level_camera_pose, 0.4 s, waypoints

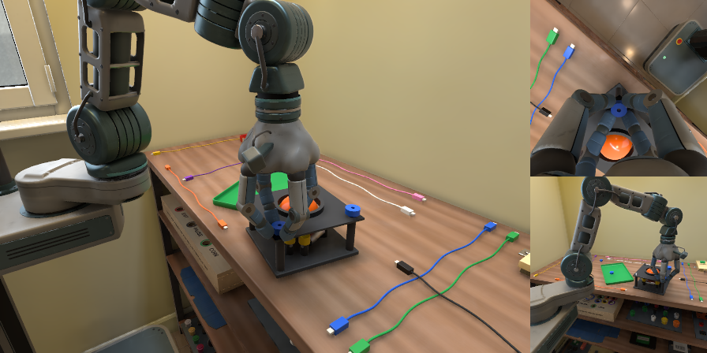R 14 249 415, 0 100 0, -45 0 89, 20, tips 0 -19 159, 20 0 159, 0 20 159, -20 0 158. Base. Camera 345, -1 38 92, 100 3 0
R503562354500600500455500589020t500500500i500500500m500500500r500500500 B500500500

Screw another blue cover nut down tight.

R503562354500600500540500592003t500514492i480500489m500481489r518500490
